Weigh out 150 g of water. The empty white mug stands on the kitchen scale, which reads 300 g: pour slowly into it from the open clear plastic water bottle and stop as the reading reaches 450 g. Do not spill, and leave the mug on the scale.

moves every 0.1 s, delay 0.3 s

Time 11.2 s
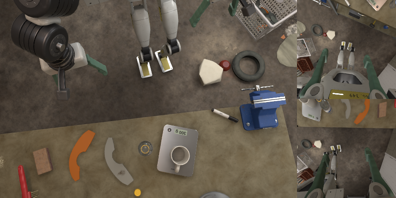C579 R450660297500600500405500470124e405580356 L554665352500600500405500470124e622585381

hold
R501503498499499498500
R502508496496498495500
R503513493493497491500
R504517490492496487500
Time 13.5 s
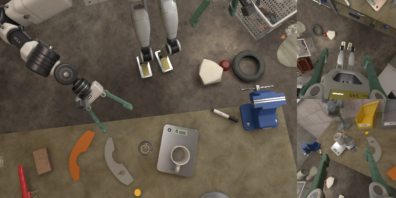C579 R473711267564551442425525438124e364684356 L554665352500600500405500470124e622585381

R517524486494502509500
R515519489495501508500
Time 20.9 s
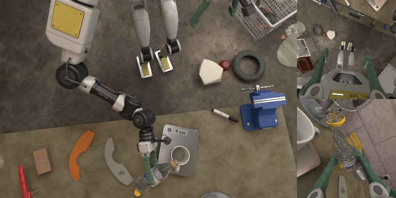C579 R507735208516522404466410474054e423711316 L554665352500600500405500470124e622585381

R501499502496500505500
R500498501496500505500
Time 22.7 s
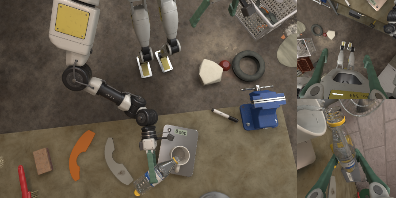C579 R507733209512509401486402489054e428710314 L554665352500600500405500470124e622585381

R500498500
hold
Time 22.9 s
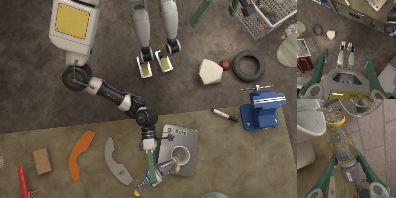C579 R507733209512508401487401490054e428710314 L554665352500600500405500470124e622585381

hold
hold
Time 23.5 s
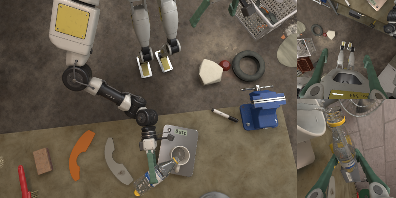C579 R507733209512508401487401490054e428710314 L554665352500600500405500470124e622585381

R500498500
hold
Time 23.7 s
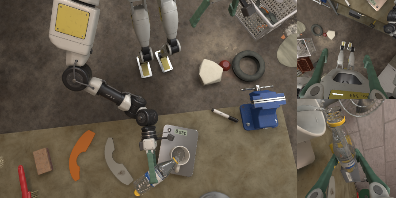C579 R507733209512508401487401490054e428710314 L554665352500600500405500470124e622585381

R500498500499500501500
hold
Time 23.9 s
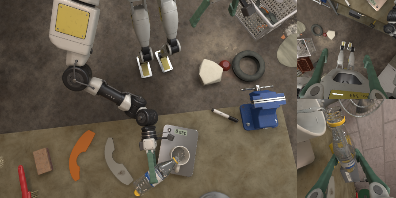C579 R507733209512508401488401491054e428710314 L554665352500600500405500470124e622585381

hold
R500498500
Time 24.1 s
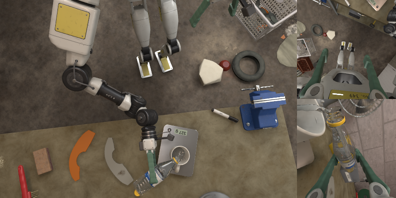C579 R507732209512507401488401491054e428710314 L554665352500600500405500470124e622585381

R500498500500500501500
hold
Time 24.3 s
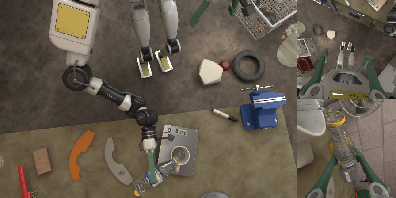C579 R507732209512507401489401492054e429710314 L554665352500600500405500470124e622585381

R500499501
R500498501499500500500e500497497
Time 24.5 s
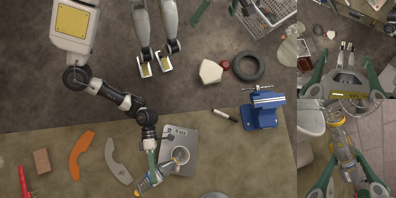C579 R507732209512507401489401492054e429710314 L554665352500600500405500470124e622585381

hold
hold
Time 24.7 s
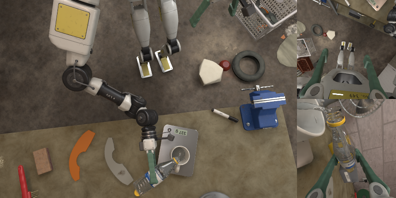C579 R507732209512507401490401492054e429710314 L554665352500600500405500470124e622585381

R500498500500500501500
hold
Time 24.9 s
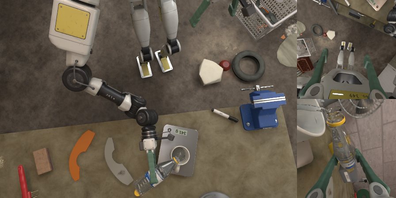C579 R507732209512506401490401492054e429709313 L554665352500600500405500470124e622585381

hold
R499499500499500500500
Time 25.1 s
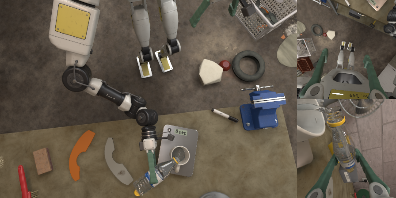C579 R507732209512506401490401492054e429709313 L554665352500600500405500470124e622585381

R499498500
R500498501499500501500
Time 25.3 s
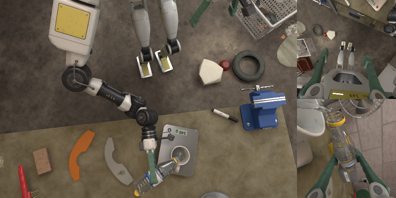C579 R507731209512507401490401492054e428709313 L554665352500600500405500470124e622585381

hold
hold
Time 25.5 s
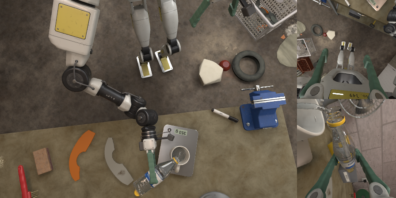C579 R507731209512506401490401493054e428709313 L554665352500600500405500470124e622585381

hold
hold
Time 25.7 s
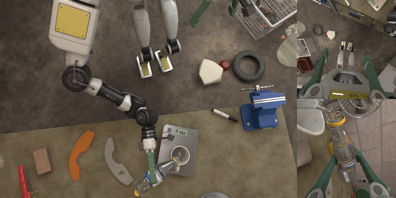C579 R507731209512505401491401494054e428709313 L554665352500600500405500470124e622585381

R500499500
R500498500
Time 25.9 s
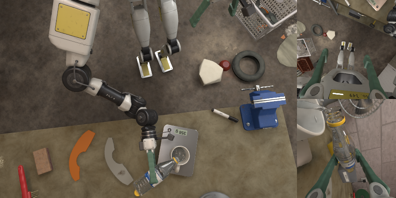C579 R507731209512505401491401494054e429709313 L554665352500600500405500470124e622585381

R500498500499500501500
R500498500
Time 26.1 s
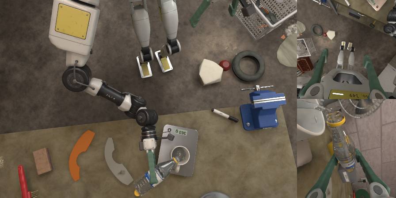C579 R507731209512505401491401494054e429709313 L554665352500600500405500470124e622585381

hold
R500498500
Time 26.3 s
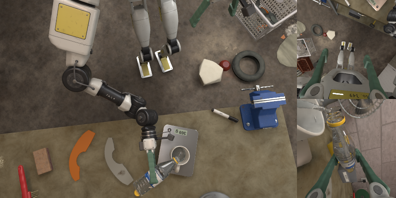C579 R507731209512505401491401494054e429709313 L554665352500600500405500470124e622585381

hold
R500498500500500501500
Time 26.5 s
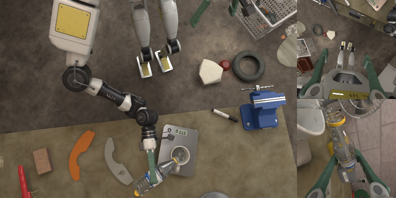C579 R507731209512505401492400494054e429709313 L554665352500600500405500470124e622585381

hold
R500499501499500501500
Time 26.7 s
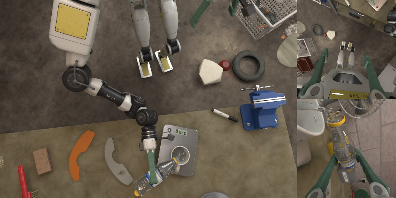C579 R507731209512505401492400494054e429709313 L554665352500600500405500470124e622585381

R500499501
hold
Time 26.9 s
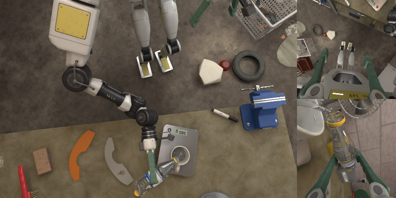C579 R507730208512505401493400494054e429709313 L554665352500600500405500470124e622585381

R500498500
hold
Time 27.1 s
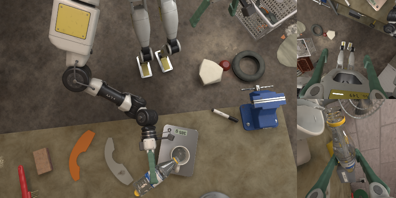C579 R507730209512504401494400495054e429709313 L554665352500600500405500470124e622585381

R500498500
R500498500499500501500
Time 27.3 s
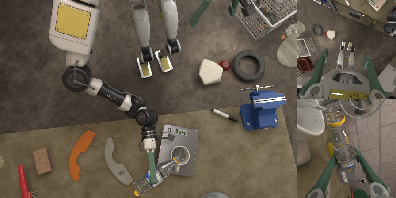C579 R507730209512504401494400495054e429709313 L554665352500600500405500470124e622585381

hold
hold
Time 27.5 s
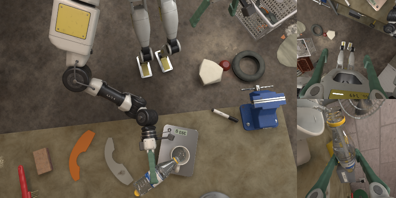C579 R507730209512504401494400495054e429709313 L554665352500600500405500470124e622585381

hold
hold
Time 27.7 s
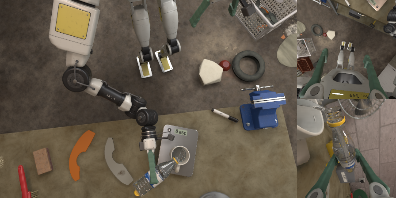C579 R507730209512504401494400496054e429709313 L554665352500600500405500470124e622585381

R500499500
hold
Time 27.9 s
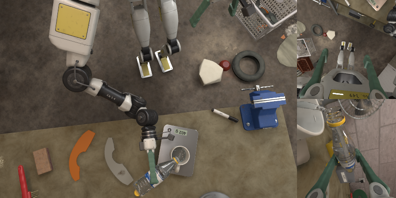C579 R507730209512503401494400496054e429709313 L554665352500600500405500470124e622585381

hold
hold
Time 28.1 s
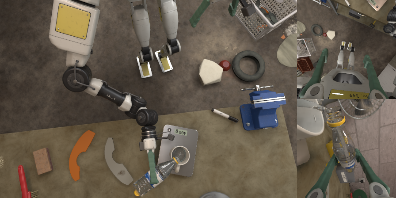C579 R507730209512503401494400496054e429709313 L554665352500600500405500470124e622585381

hold
R500498501499500501500
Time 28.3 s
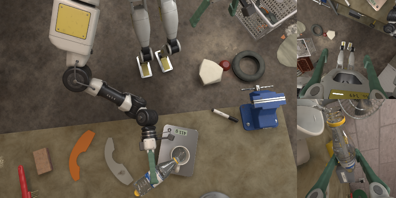C579 R507730209512503401494400496054e429709313 L554665352500600500405500470124e622585381

hold
R500499500
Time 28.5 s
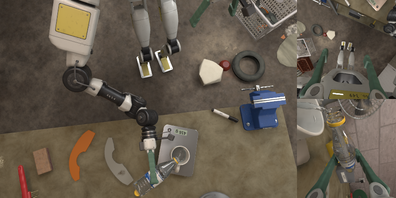C579 R507730209512503401494400496054e429709313 L554665352500600500405500470124e622585381

hold
hold
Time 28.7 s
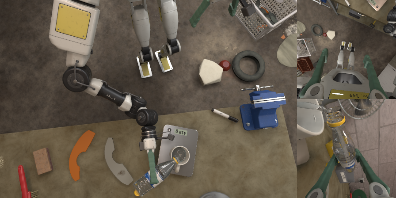C579 R507729209512503401495400497054e429709312 L554665352500600500405500470124e622585381

hold
hold
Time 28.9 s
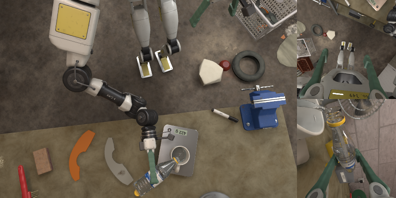C579 R507729209512503401495400497054e429709312 L554665352500600500405500470124e622585381

R500498500
hold
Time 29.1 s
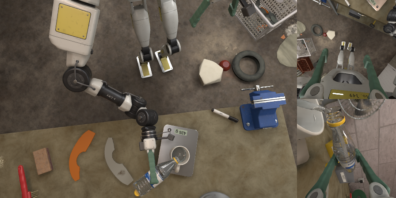C579 R507729209512503401495400497054e429709312 L554665352500600500405500470124e622585381

hold
R500500501500500501500
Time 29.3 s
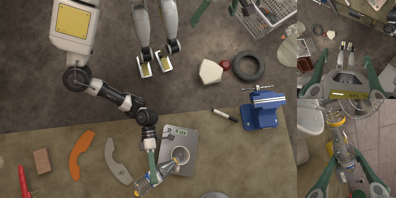C579 R507729209512503401495400497054e429709312 L554665352500600500405500470124e622585381

hold
R500499500
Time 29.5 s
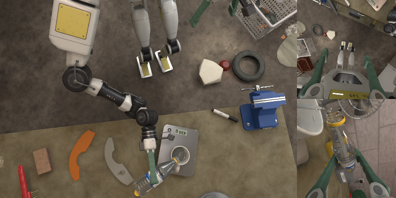C579 R507729208512503401495400497054e429708312 L554665352500600500405500470124e622585381

hold
hold
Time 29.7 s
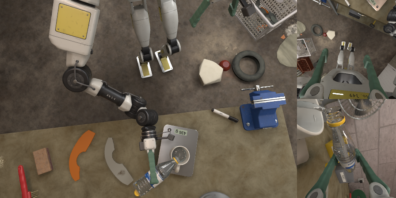C579 R507729209512503401496400497054e429708312 L554665352500600500405500470124e622585381

hold
hold
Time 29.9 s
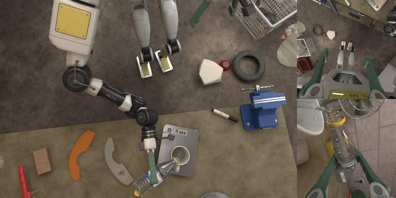C579 R507729209512503401496400497054e429708312 L554665352500600500405500470124e622585381

hold
hold
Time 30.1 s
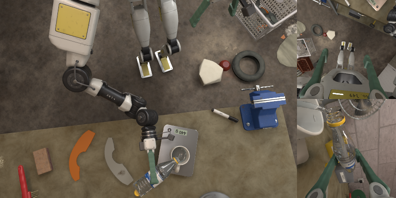C579 R507729208512503401496400497054e429708312 L554665352500600500405500470124e622585381

hold
R500501500500500499500
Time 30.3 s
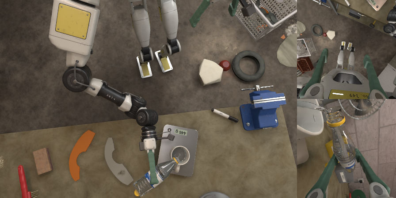C579 R507729209512503401496400497054e429708312 L554665352500600500405500470124e622585381

R500503500501500497500
R500507501504500494500
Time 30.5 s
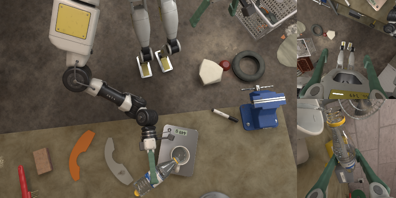C579 R507729209512503401496400497054e429708312 L554665352500600500405500470124e622585381

R500511501506500492500
R500512501508500490500
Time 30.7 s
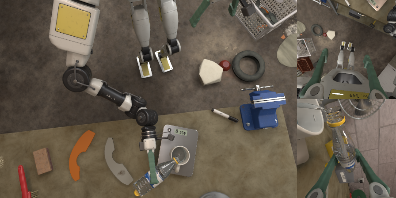C579 R507730208512503401495400496054e429709312 L554665352500600500405500470124e622585381

R500511501509500489500
R499505500510500487500
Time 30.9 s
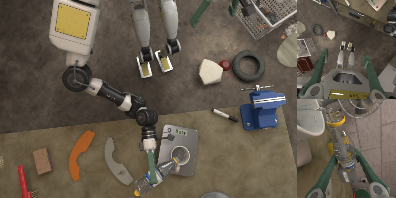C579 R507732209512506401490401493054e429709313 L554665352500600500405500470124e622585381

R499500500510500486500
R498496502511500486500
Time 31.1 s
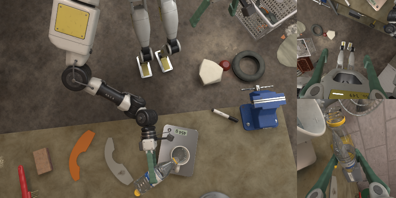C579 R507734209513511401482403487054e428710314 L554665352500600500405500470124e622585381

R498496506511500486500e483499505
R496496511511499486500
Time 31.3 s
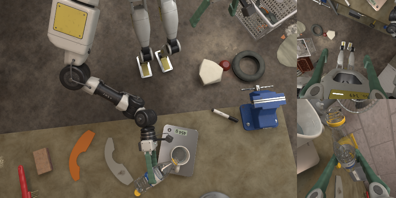C579 R507735209514517402472406479054e426711315 L554665352500600500405500470124e622585381

R495496515511499486500
R495497518511500486500
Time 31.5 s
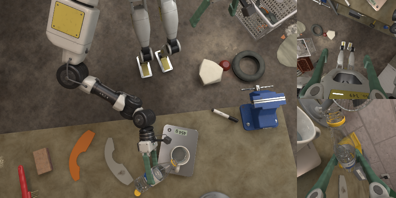C579 R507735209516524404462412472054e423712316 L554665352500600500405500470124e622585381

R496497518511500485500
R496497518511500485500
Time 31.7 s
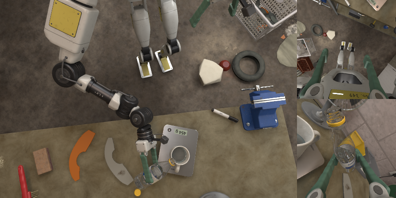C579 R506734212519530407453419464054e419712318 L555665352500600500405500470124e622585381

R495496517510499486500
R495497517510499486500
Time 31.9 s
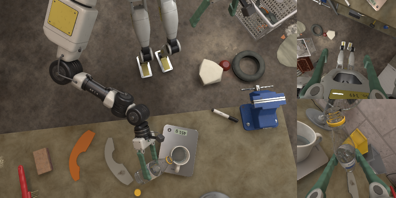C579 R505734216523535409444428458054e415713321 L554665352500600500405500470124e622585381

R495497518511500486500e491505511
R496497518511500486500
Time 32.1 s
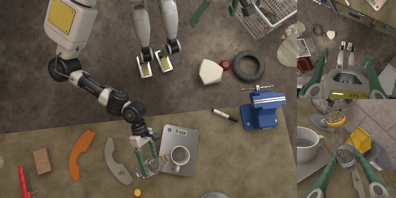C579 R504733220527540412437439453054e412716324 L554665352500600500405500470124e622585381

R496497517511500486500
R496498517511499486500
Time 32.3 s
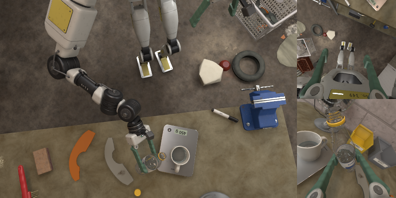C579 R503733224532543416431450448054e410718327 L554665352500600500405500470124e622585381

R497497516510499487500
R497498515509500488500
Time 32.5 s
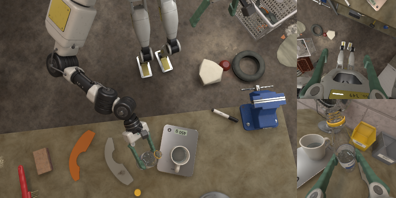C579 R502732227537546419426462444054e408719330 L554665352500600500405500470124e622585381

R497497514508500489500
R497500512508500491500
